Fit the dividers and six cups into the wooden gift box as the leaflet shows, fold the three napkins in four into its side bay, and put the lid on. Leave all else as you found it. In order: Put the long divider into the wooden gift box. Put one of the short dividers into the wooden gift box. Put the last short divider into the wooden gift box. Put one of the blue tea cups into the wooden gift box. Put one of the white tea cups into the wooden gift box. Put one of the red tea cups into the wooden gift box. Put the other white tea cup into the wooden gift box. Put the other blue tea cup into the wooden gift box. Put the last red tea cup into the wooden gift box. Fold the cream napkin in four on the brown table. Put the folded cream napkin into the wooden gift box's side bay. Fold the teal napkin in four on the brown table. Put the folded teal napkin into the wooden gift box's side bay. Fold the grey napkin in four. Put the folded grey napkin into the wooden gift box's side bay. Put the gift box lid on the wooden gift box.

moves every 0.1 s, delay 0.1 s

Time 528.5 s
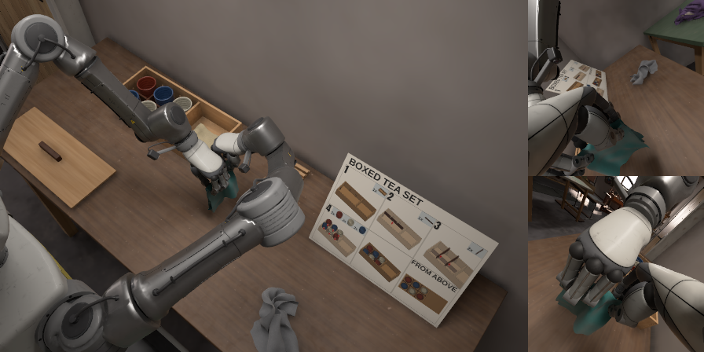C556 R462782453496600503414495551001t518545632i524561634m506562634r488558631e493695366 L452783435504600498415505552000t518455632i524438635m506439635r489442631e363679468

Rt500508497 Lt500492497 B524519505
Rt500508497 Lt500492497 B514512503
Rt500508497 Lt500492497
Rt500508497 Lt500492497
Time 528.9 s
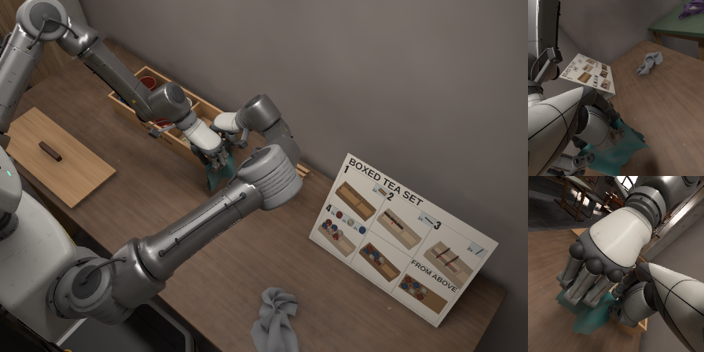C556 R461783466496600502414495550001t518545632i524561634m506562634r488558631e492695376 L451783448504600497414505551000t518455632i524438635m506439635r489442631e361678477

Rt500508497 Lt500492497
Rt500508497 Lt500492497
Rt500508497 Lt500492497
Rt500508497 Lt500492497
